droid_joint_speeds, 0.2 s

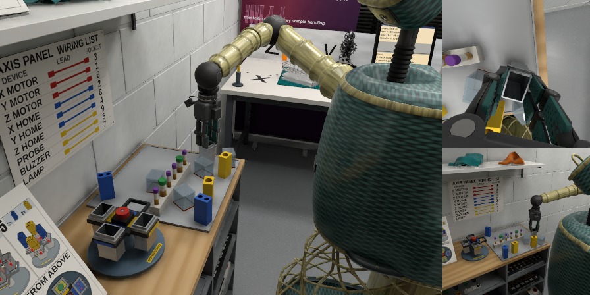R joints 116 47 70 127 -77 -79 102, 569 -130 101, 0 0 -100, -45 -89 0, 36. Torso joints 491. Camera 276 907 653, 20 -86 -48, -97 -24 3

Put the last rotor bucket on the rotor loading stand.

[0.16, -0.01, 0.13, -0.07, 0.24, -0.15, -0.06, 0.77, -0.004]
